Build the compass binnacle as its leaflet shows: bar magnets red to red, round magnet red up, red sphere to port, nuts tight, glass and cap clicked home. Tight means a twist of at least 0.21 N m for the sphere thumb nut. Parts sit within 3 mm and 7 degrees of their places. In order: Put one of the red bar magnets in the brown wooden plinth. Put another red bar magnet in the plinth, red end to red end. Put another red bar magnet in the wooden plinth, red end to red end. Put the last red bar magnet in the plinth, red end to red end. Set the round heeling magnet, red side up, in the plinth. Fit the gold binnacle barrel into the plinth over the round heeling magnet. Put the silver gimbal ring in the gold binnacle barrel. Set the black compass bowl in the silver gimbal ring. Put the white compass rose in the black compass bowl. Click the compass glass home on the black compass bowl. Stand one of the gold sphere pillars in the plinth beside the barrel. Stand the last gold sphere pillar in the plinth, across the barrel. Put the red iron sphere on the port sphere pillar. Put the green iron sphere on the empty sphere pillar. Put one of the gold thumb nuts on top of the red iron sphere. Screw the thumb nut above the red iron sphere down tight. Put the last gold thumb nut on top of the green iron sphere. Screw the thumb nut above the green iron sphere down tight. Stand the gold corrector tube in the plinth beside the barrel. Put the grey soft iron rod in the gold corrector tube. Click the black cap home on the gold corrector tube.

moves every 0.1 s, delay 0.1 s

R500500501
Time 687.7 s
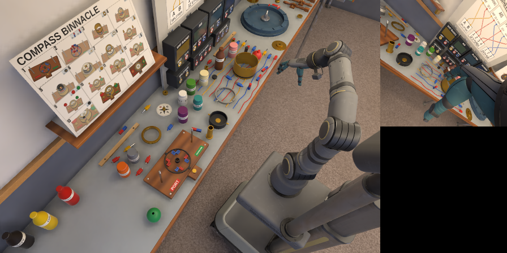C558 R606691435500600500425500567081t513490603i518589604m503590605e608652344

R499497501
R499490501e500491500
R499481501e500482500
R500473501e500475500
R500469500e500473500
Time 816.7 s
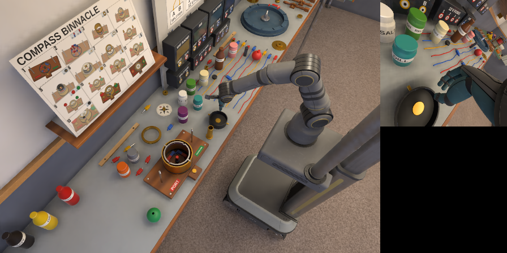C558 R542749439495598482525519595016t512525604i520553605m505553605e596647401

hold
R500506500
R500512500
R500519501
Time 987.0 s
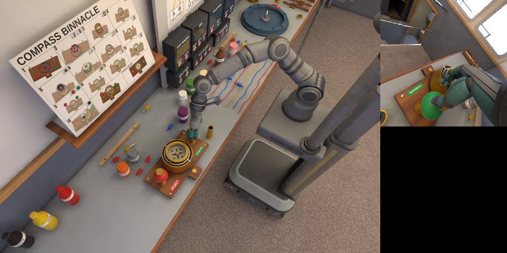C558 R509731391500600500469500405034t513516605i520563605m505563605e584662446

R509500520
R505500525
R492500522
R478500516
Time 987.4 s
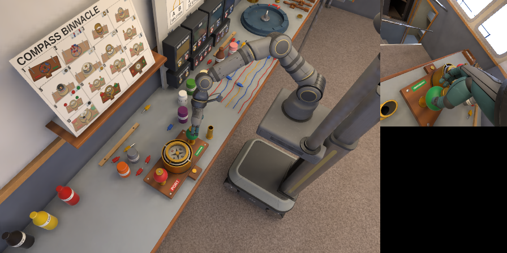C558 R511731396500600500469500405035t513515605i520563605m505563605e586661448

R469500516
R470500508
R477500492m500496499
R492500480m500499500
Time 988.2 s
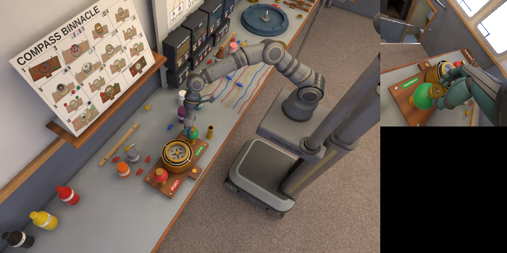C558 R504731394500600500469500405037t509513605i520563605m505563605e580667445

R526499510t505504500
R514499520t505506500
R494500521t502502500
R478500516t500501500
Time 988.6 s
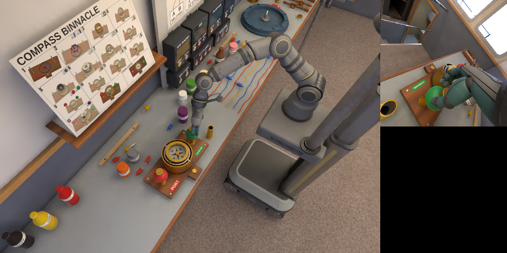C558 R511731397500600500469500405035t514516605i520563605m505564605e586661448

R468500515t499500500
R470501508m499496500
R477501492m499496500
R492500480m500499500
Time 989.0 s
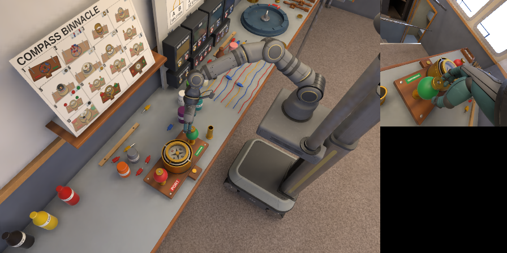C558 R502732399500600500469500405036t513516605i520566606m505564606e581667448

R509499480
R521499486
R527499489
R528499496t503501500
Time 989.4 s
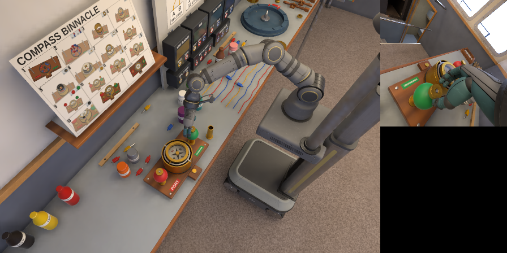C558 R504732394500600500469500405037t509513605i520563605m506563605e580667445

R526499510t505504500
R514499520t504505500
R494500521t501502500
R478500516
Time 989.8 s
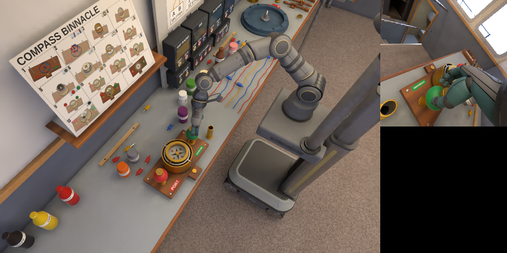C558 R511732397500600500469500405035t513516605i520563605m506563605e586661448

R469500515
R470501508t499500500m499496499
R477501492m499496499
R492500480m500499500
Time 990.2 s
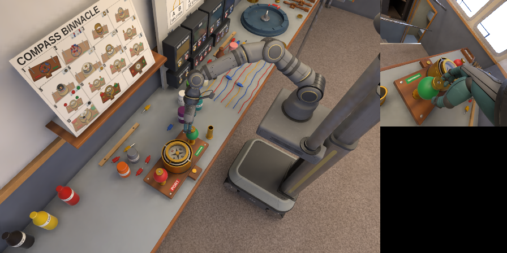C558 R502732399500600500469500405036t513516605i520566606m506563605e581667448

R509499480
R521499486
R527499489
R528499496t503501500
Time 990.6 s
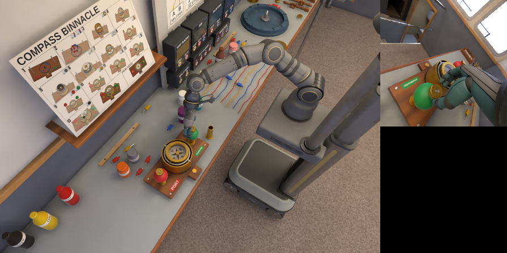C558 R504732394500600500469500405037t508513605i520563605m506563605e580667445

R526499510t506504500
R514499520t505506500
R494500521t501502500
R478500516
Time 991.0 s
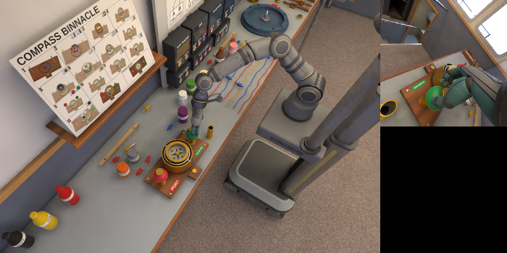C558 R511732397500600500469500405034t514516605i520563605m506563605e586661448

R469500515
R470501508
R477501492m499496499
R491500481m499499500
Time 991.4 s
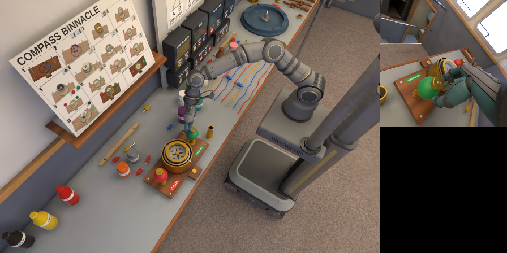C558 R502732399501600500469500405036t513516605i520566606m506563606e581667448

R509499481
R521499486
R527499488
R525499489
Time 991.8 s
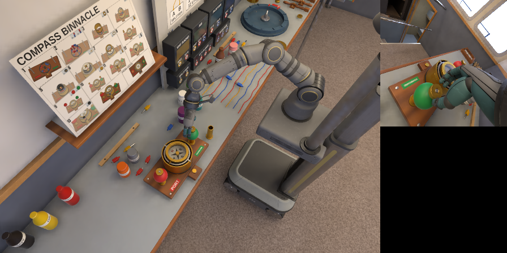C558 R504732394500600500469500405037t509513605i520563605m505563606e580667445

R517499491t505504500
hold
hold
Rt500501500
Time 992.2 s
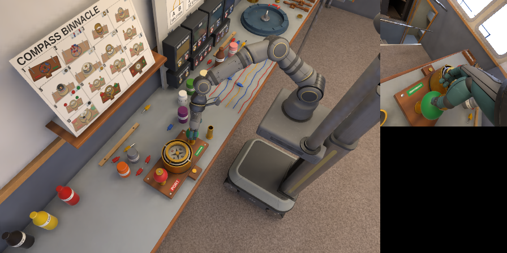C558 R509732391500600500469500405035t513516605i520563605m505563606e584663446

hold
R502499503
R507499513
R510499524
R499499525
R484499519
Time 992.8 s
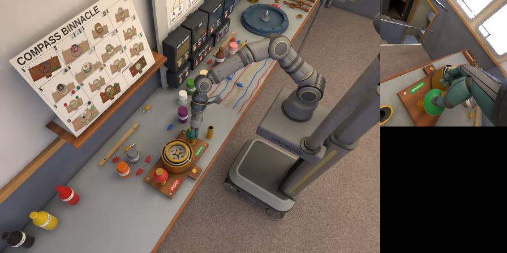C558 R511732394500600500469500405034t513516605i520563605m505563606e585661448

R472500515
R467500514m500497499
R474501500
R483500485m500498499
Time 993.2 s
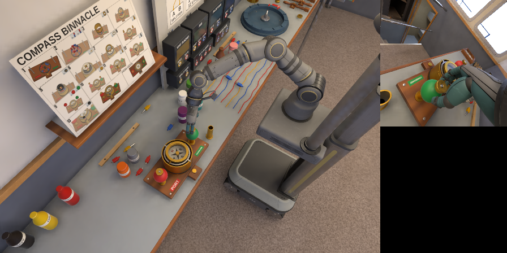C558 R505732399501600500470500405037t513516605i521568606m505564606e582666448

R501500479
R514499485
R518499497m500501501
R515499506t501500500
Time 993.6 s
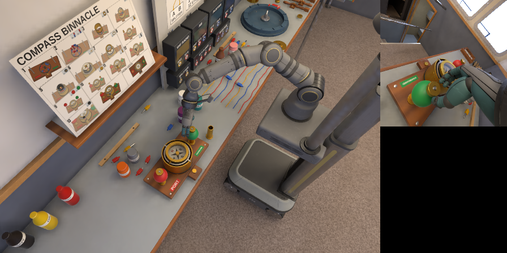C558 R502732395500600500469500405035t512515605i520563605m505562605e580668445

R508499507
R504499506t502501500
Rt501501500
hold
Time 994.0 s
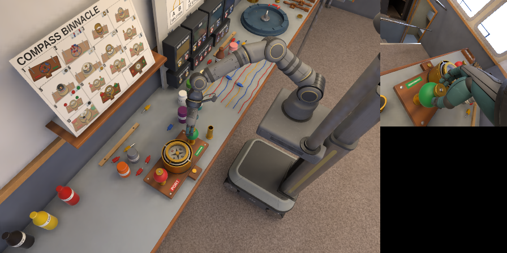C558 R506732396500600500469500405036t513515605i520563605m505564606e582665447

hold
R500498500
hold
R500498500
hold
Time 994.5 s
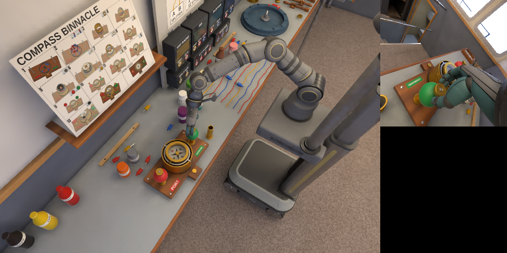C558 R506732396500600500469500405035t513515605i520563605m505564606e582665447

hold
Rt500506500i500495500m500494500
hold
Rt500506500i500494500m500494500
Rt499500500i500494500m500494500
R500499500i500494500m500494500
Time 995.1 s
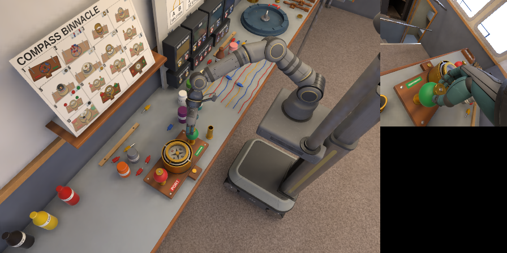C558 R506732396500600500469500405026t513519605i520558606m505558606e582665447

Rt500503499i500498499m500498499
Rt501514496i499496498m500496497
Rt502524493i499492497m500492496
Rt503529490i498488496m499488495
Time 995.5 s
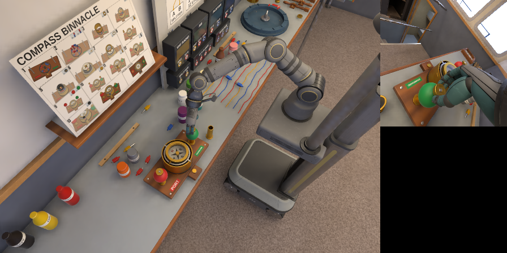C558 R506732396500600500469500405024t513519605i520556605m505556606e582665447

Rt503527490
R501499500500504500500t503526491i498487496
R500499500500511500500
R500498500500518500500
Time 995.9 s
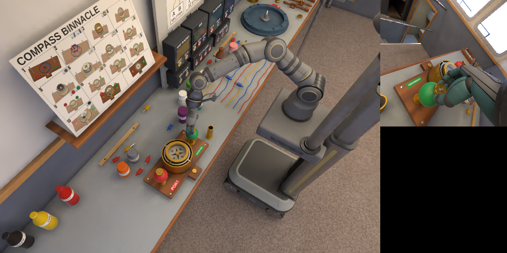C558 R506732396500600500468500405021t512522604i520556605m505555605e582665447

R500498501499523501500
R501499501499525501500
R500499501500525501500
R500499500500525500500
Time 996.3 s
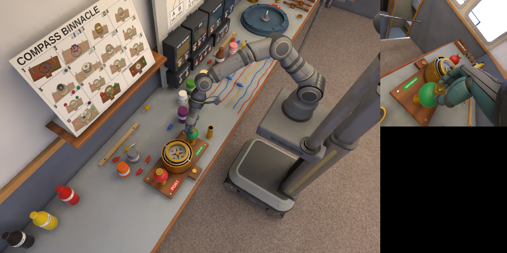C558 R506732396500600500448500414021t511521604i520555605m505555605e586660446

R500499500500525500500t507526490
R500499501500525500500
R499499501500525500500
R499499501500525500500
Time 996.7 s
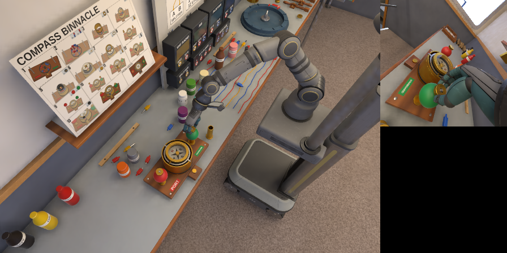C558 R506732396500600500427500432021t511521604i520554605m505555605e591654441

R499499502500526500500
R499499502500523500500
R500498502500518500500
R499498502500513500500t509526491i498490497
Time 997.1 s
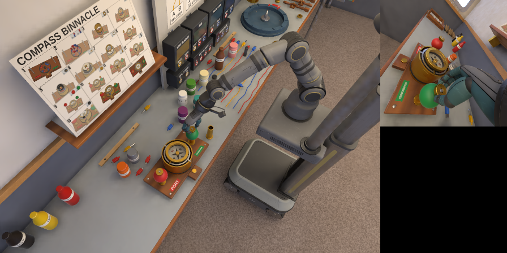C558 R506732396500600500411500454020t510522604i520554605m505556605e595651433

R499499502500510500500
R499499503500509500500m500487494
R499499503500509500500
R500499501500499500500t510527490
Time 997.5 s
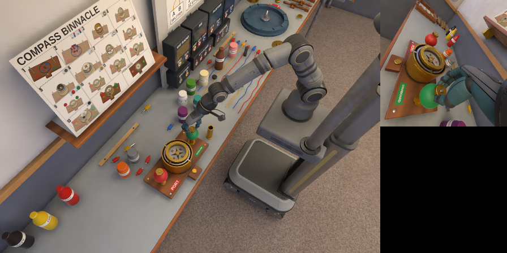C558 R506732395500600499406500466020t510522604i520553605m505556606e596650429

hold
hold
R500499501500499500500
hold
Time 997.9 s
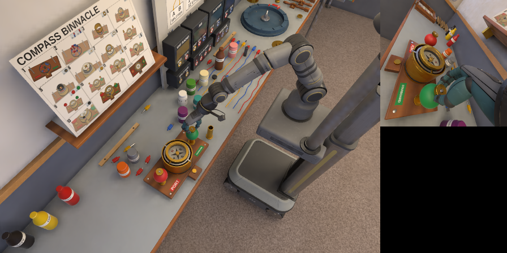C558 R506732395500600499406500465020t511522604i520553605m506556605e596650429

R500500501500501500500t510527490
R500500502500507500500
R500499503501514500500
R499499503501515500500
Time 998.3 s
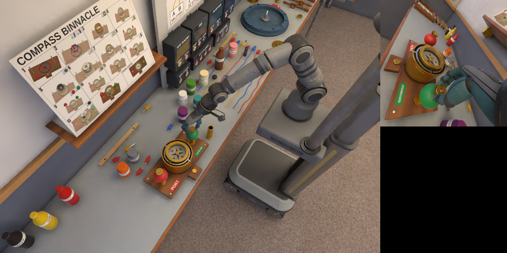C558 R506732395500600499405500468020t512522604i520553605m506556605e596649428

hold
hold
Rt511526490m498486494
hold
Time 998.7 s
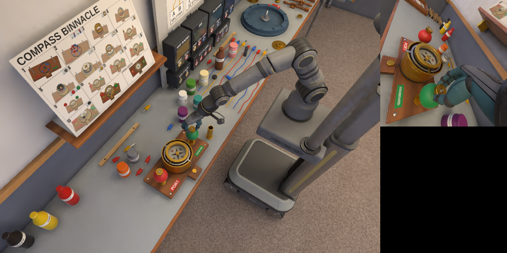C558 R506732396500600500403500478020t512522604i520553605m506556605e598649424

hold
R500500501500500500500
hold
hold
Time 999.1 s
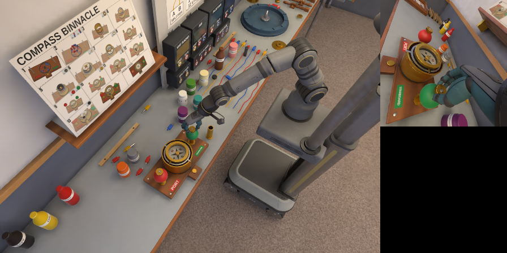C558 R506732395500600500403500477020t514522604i520553605m505556605e598649424

hold
R500500501500500500500
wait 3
Rt506521493i498492497m500489496
R500499503t502508498i499497499m500496499
R499498504500502500500t500499500i500501500m500501500
Ri500501500
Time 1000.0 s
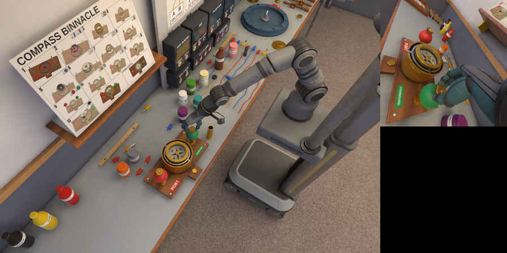C558 R506732395500600500403500477021t514521604i520554605m505557606e598649424

Rt501499500i500502500m500502500
R500499503t501499500i500502500m500502500
Rt500496500i500505500m500505500
Rt499492500i499510500m500507500
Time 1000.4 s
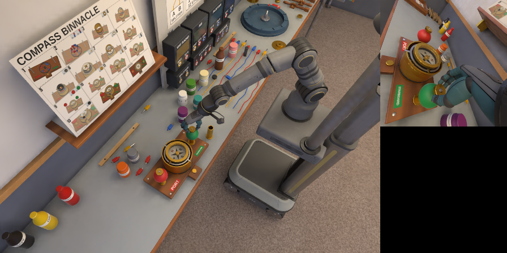C558 R506731396500600500402500478027t514519605i521557605m505559606e598649424

Rt499494500m500505500
Rt499497500i500505500
hold
Ri500499500
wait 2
Rt500501500
hold
R500498501
R500492501
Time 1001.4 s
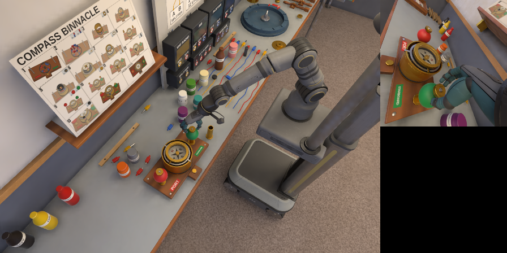C558 R506731396500600500402500478039t513513605i520565605m505565606e598649424

R501484501
R503477502500498500500
R507474504500494500500
R513479507499487500500
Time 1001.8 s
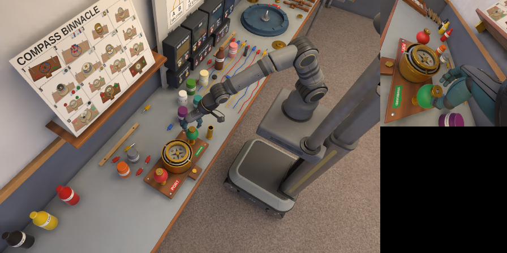C558 R506728396500600500402500478039t513514605i520565605m505565606e599648424

R520487511499480500500
R526499514500474500500
R528508515500471500500
R528514514500471500500
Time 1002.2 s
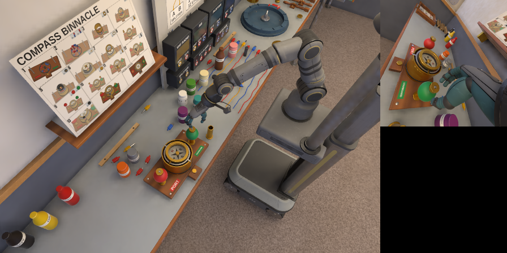C558 R511723399500600500408500460039t513514605i520565605m505565606e604645431

R528518514499472500500
R528521513499472500500
R528524514499472500500
R524526512499475500500
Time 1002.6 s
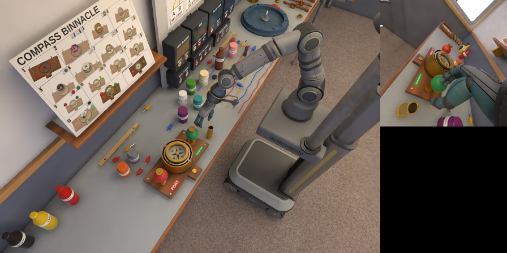C558 R520728403500600500425500434039t513514605i520565605m505565606e605645440

R519526510500480500500
R513520506500487500500
R507511503500493500500
R503504502
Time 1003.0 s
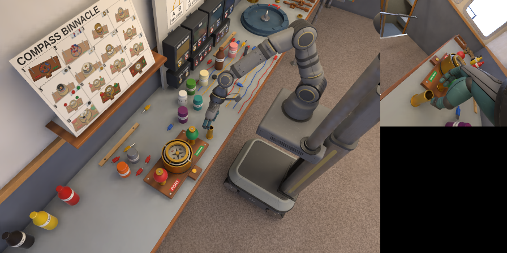C558 R527737406500600500443500418039t513514605i520565605m505565606e603647446

hold
hold
hold
R500506501
R500512501
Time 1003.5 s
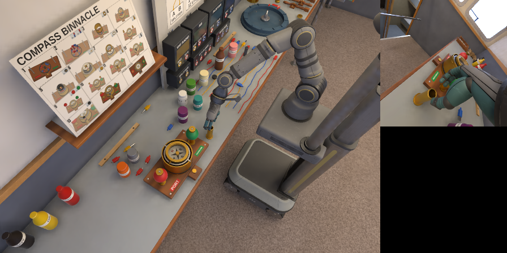C558 R528738407500600500446500416039t513514605i520565605m505565606e603648447

R500519501
R500521501
R500520501
R501517501
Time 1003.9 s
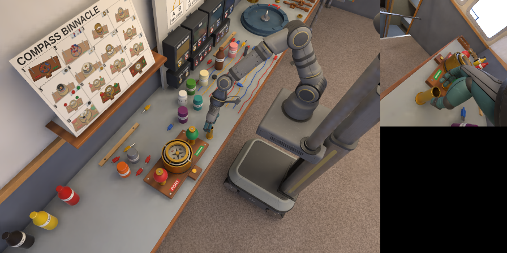C558 R528743407500600500446500416039t513514605i520565605m505565606e600650449

hold
R501505501
hold
hold
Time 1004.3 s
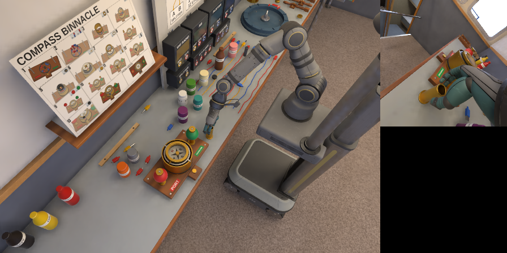C558 R528747407500600500446500416039t513514605i520565605m505565606e598651450

hold
Rt500503500i500497500m500497500
Rt500505500i500495500m500494500
Ri500495500
Rt499505500i500495500m500494500
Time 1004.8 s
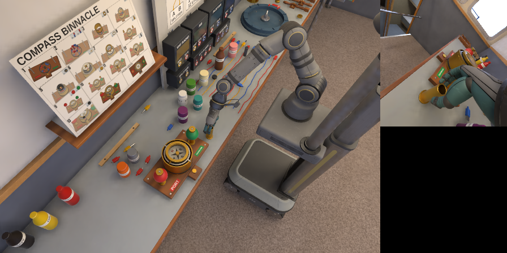C558 R528747407500600500446500416032t513516605i520562605m505561606e598652451

Rt499505500i500495500m500494500
Rt500505500i500495500m500494500
Rt500505500i500495500m500494500
Rt500500499i500495500m500499499
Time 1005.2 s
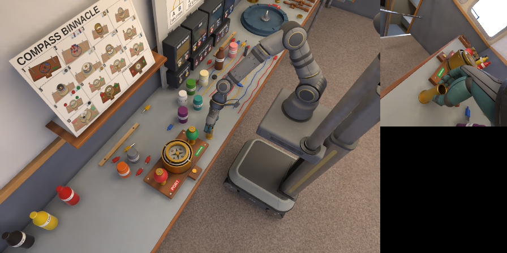C558 R528747407500600500446500416022t513521605i520556605m505556606e598652451

Rt500505498i500498499m500497498
R500500501t501513496i499496498m500494497
Rt502519495i499494498m500491497
Rt501515497i499495499m500493498
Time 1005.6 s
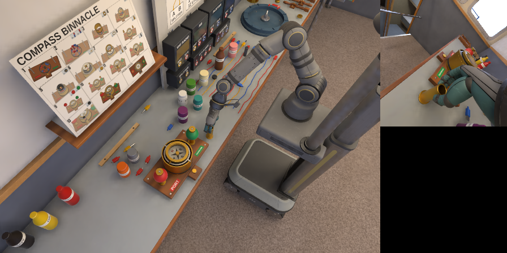C558 R528747407500600500446500416020t513522604i520555605m505555605e597652451

R500497500t501513497
R500488500i499494498
R499477498m500492497
R497468490499500500500
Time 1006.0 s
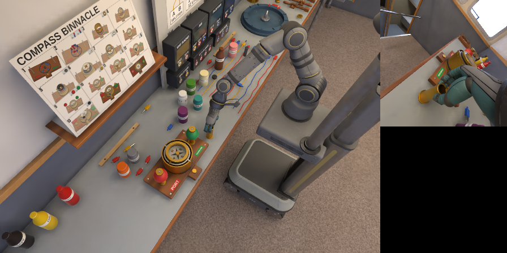C558 R528746407500600500446500416020t513523604i520555605m505555606e598651450

R494465478497501501500
R489474461495501501500t501515496i499493498
R485486447494501502500t501516495i499492498m499491496
R484495436493500500500t502518494m499490495
